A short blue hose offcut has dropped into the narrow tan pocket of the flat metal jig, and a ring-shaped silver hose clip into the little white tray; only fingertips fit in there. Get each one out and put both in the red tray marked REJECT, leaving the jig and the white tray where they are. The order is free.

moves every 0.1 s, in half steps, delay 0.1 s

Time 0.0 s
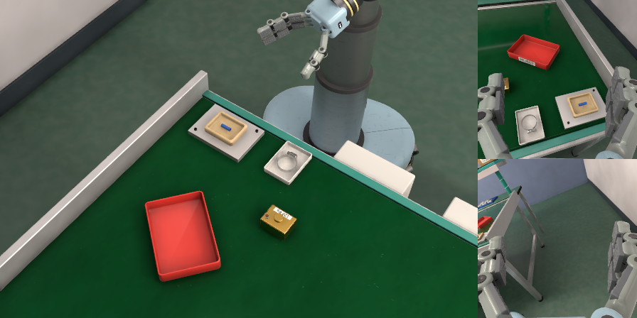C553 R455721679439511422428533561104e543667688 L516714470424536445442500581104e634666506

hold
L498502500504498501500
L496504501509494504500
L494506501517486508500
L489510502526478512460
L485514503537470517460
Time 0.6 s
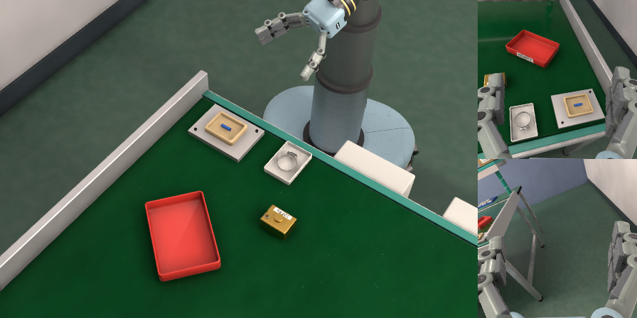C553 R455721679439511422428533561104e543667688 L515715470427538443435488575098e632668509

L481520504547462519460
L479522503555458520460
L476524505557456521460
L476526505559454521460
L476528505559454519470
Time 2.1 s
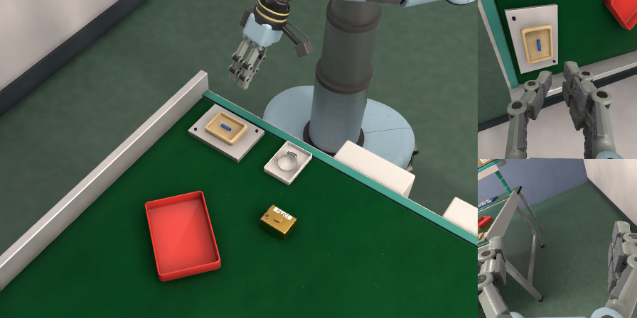C553 R455722679439511422428533561104e542667688 L497734475464591478443460428014e598684492

L495504503513494499500
hold
hold
hold
R500504500 L500506500
R500518500e500518500 L500520500e500518502
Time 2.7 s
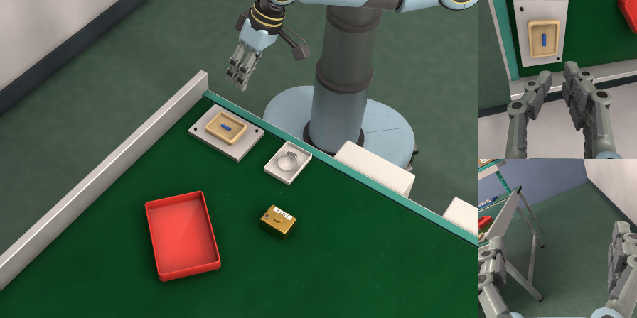C553 R455722679439511422428533561104e543667688 L496734476466593484446467423014e596684488

R500536500e502536500 L500536500e500536500
R500550500e498550500 L502550500e500548500
R500556500e489550493 L502556500e499548504
R500550500e493548496 L500552500e499546504
R500544500e500544500 L500544500e498544500
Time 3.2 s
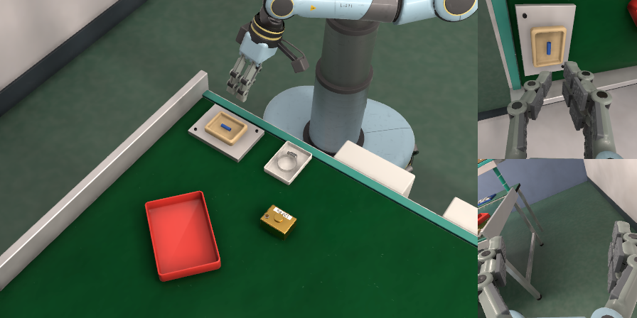C553 R455733679439511422428533561104e541678687 L497746476466593484446467423014e596695489

R500540500e505542503 L500538500500500500500e498544498
R500532500e512540509 L502532500e499544494
R500516500e512524509 L500518500e499528494
hold
hold
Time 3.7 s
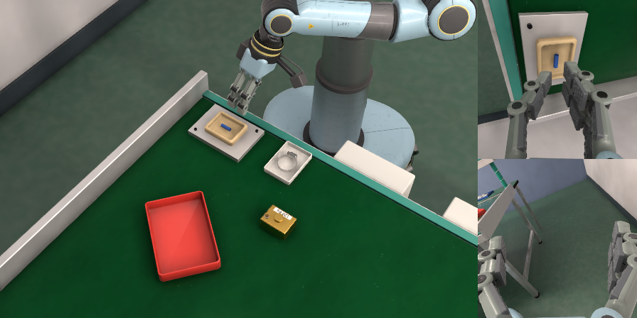C553 R455740679439511422428533561104e543686689 L496753476466593484446467423014e596703488

L500500498
hold
R500500500 L500500500
L496504499503500495500
L488508499507500487500
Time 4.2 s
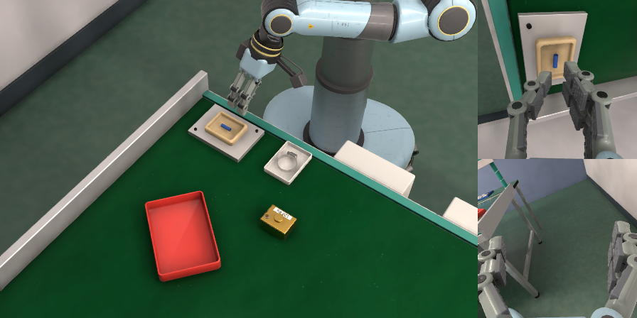C553 R455740679439511422428533561104e543686689 L496754476467593484446468423014e595703488

L478516497512500476500
L472522498515500469500
L470526497516500467500
L472528498516500467500
L478526499512502474500
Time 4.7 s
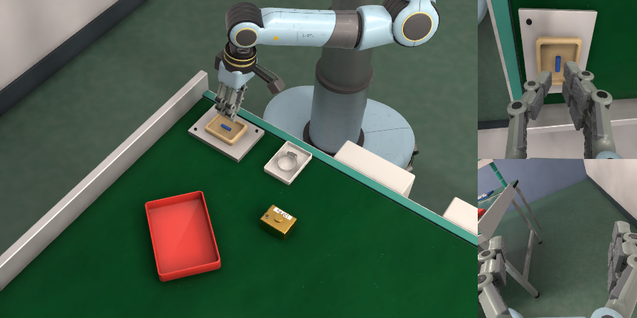C553 R455740679439511422428533561104e543686689 L490759475489599494441489420014e578705487

L484520498508502481500
L494512501504500491500
hold
hold
hold
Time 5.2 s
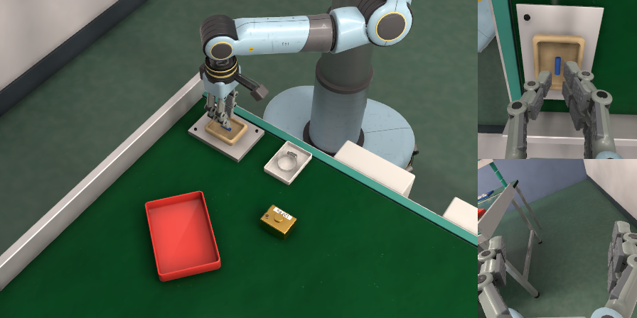C553 R455740679439511422428533561104e543686689 L488762475501600500440500420014e566705488

L500510498500500502500
L503520497
L505528497
L502528498
L500524500
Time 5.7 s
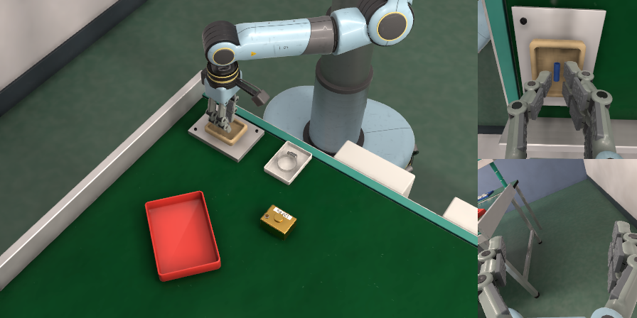C553 R455740679439511422428533561104e543686689 L488767474500600500440500420014e566705488

L500518500500500502500
L500510500
hold
hold
hold
L502500500500500500493
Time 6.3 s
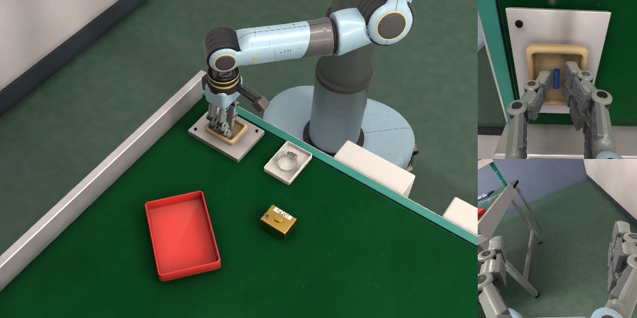C553 R455740679439511422428533561104e543686689 L488770474499600500440499420014e566705489

hold
hold
hold
L500492500
L500480500
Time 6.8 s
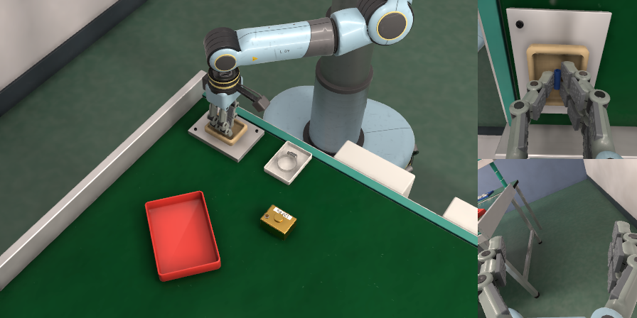C553 R455740679439511422428533561104e543686689 L488770474499600500440499420007e567706489

L499466494496498507500
L497458487492498519500
L498456483488500526500
L496462481488500528500
L496472483488500526500
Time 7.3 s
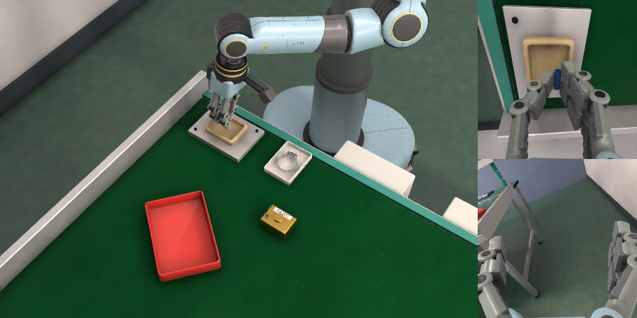C553 R455740679439511422428533561104e543686689 L488761472486599494441487420007e573705486

L497482487491500521500
L499490494495500511500
L499496496499500506500
L498500500500500502500
L500500500
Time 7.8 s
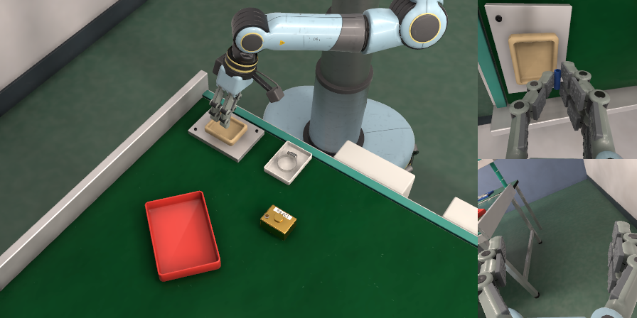C553 R455740679439511422428533561104e543686689 L487757470474596489444475421007e581704484

hold
L499500494500498500500
L493500484502494502500
L487498466505486505500
L479498448509478506500
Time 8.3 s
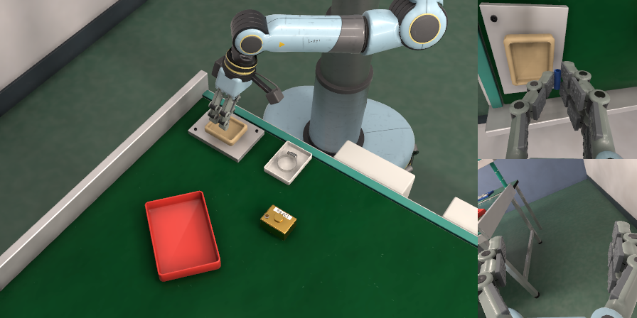C553 R455740679439511422428533561104e543686689 L486757468473596489446475419007e581704483

L472498432510472508500
L468500423510470510500
L469500419512468511500
L467502419512466511500
L467502417512466509500
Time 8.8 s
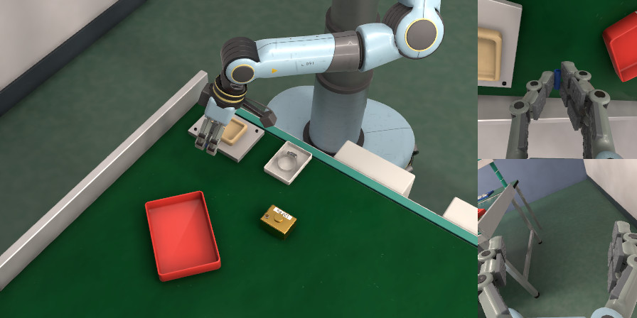C553 R455740679439511422428533561104e543686689 L478758448468594491473481405007e574697468

L465504418512466509500
L465506418514466509500
L467512421514466509500
L470514424512468509500
L471520428513470507500
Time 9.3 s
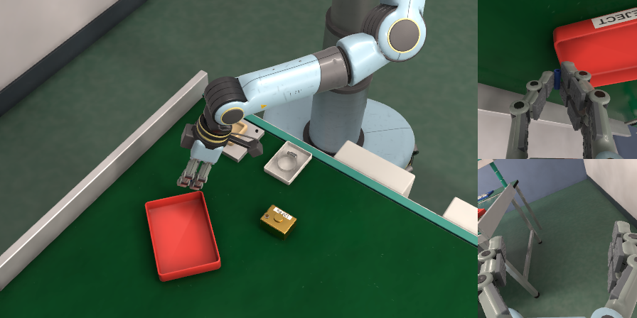C553 R455740679439511422428533561104e543686689 L470760429464593492501492400007e565693462

L475530439511476505500
L481542455508482500500
L489546475505488497500
L495542493
L502530502498500498500
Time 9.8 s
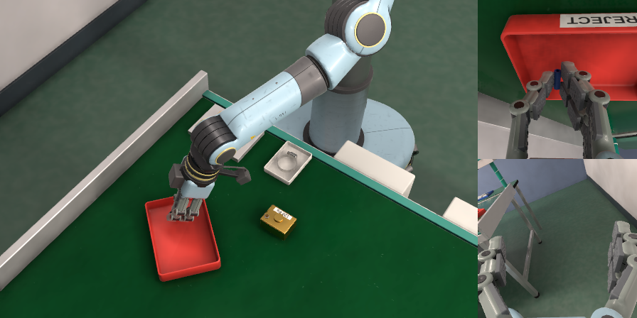C553 R455740679439511422428533561104e543686689 L465768416464593494518501402007e548688462

hold
hold
hold
hold
L500500500500500500512
hold
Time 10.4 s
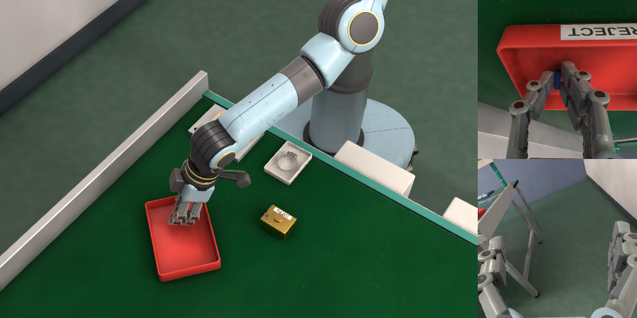C553 R455740679439511422428533561104e543686689 L465771417464593494518500402008e546688463

hold
hold
L500490500
L502476500500500502500
L515456505495504503500
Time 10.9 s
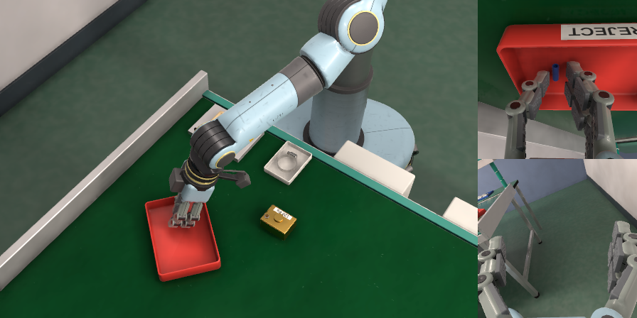C553 R455740679439511422428533561104e543686689 L465771417464593494518500402019e546688463

L533442518491512502500
L554440533486520499500
L570450544482524496500
L582466553481528494535
L586480556480532489500
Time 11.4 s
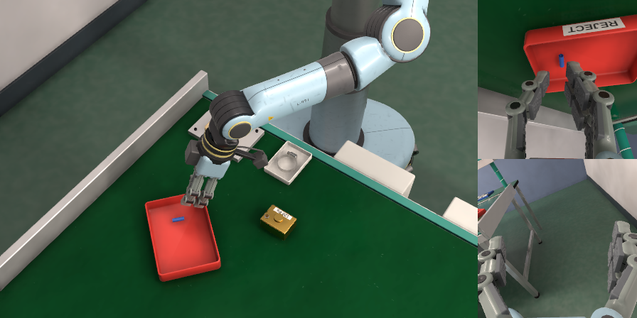C553 R455740679439511422428533561104e543686689 L474758423463592488506490401019e568690458

L590490557480532487500
L590494555480532487500
L590500555481532485500
L588504555484532482500
L586508554488532479500
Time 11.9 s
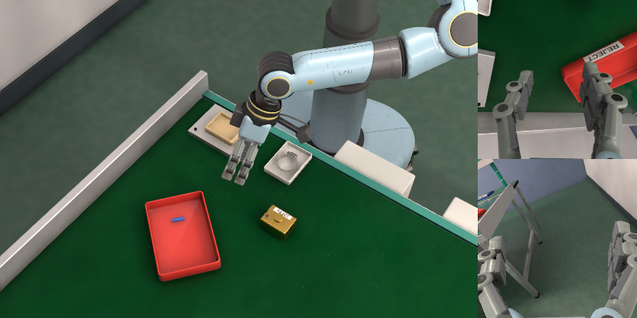C553 R455740679439511422428533561104e543686689 L496755437468593480478473406054e592685455

L584512554493532478500
L577520548499530475500
L569526540508526473500
L553530530517522471500
L535534518523516472500
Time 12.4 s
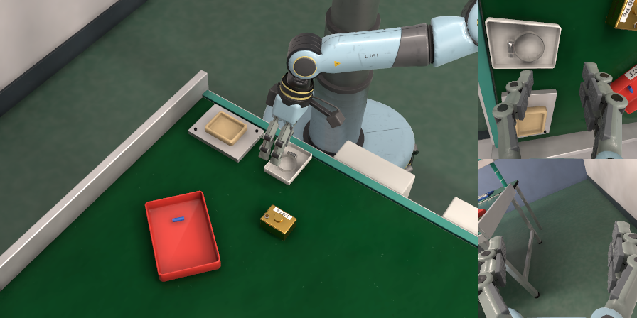C553 R455740679439511422428533561104e543686689 L516759450481597483449476417054e604681456

L518532510524510477500
L507524504520504482500
L502514500513502489500
hold
L500500502502500500500
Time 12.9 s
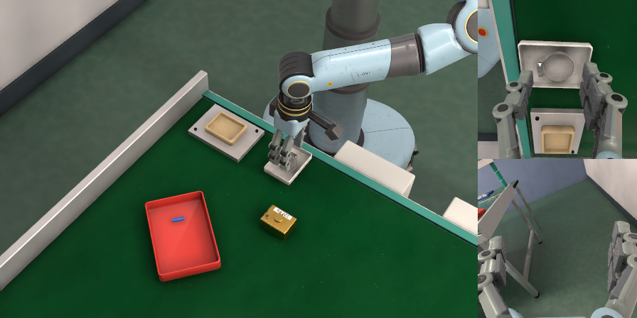C553 R455740679439511422428533561104e543686689 L521765452499600500440499420055e598685458

hold
hold
L502512500
L502522502
L501528504
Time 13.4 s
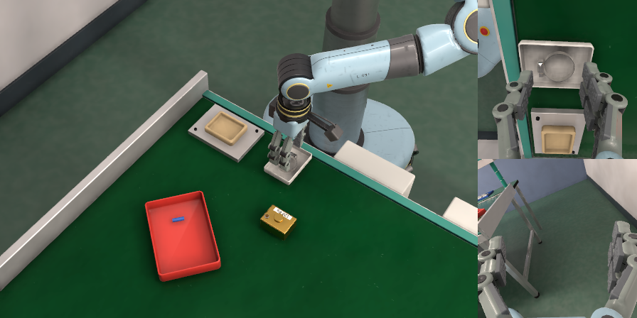C553 R455740679439511422428533561104e543686689 L521767452499600501440500420054e598686459

L500526502
L502526502
L500520500
L502512500
L500504500
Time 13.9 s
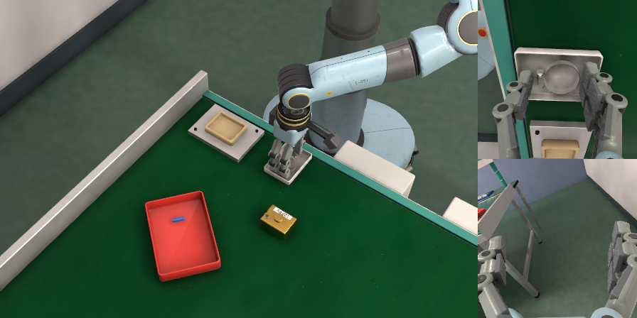C553 R455740679439511422428533561104e543686689 L521773453498600501440500420055e597690463

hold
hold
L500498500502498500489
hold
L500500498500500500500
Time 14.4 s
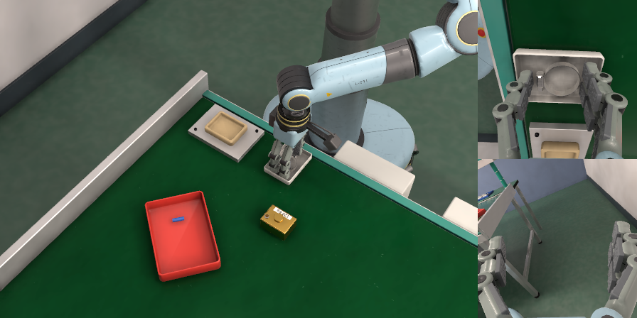C553 R455740679439511422428533561104e543686689 L521773453498600502441500420048e597690463

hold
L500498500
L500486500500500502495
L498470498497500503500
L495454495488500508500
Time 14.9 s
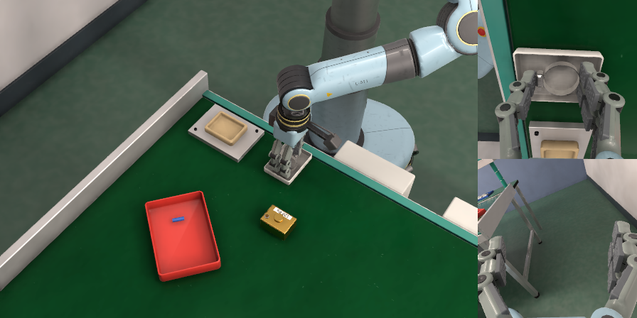C553 R455740679439511422428533561104e543686689 L521772453497600501440499420048e598688461

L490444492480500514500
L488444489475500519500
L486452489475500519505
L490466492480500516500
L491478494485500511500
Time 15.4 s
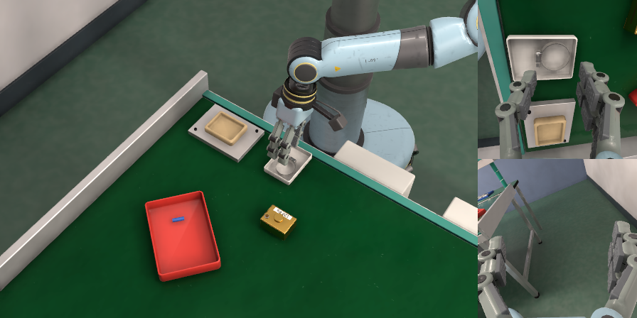C553 R455740679439511422428533561104e543686689 L519760451486598485442480421044e604682457

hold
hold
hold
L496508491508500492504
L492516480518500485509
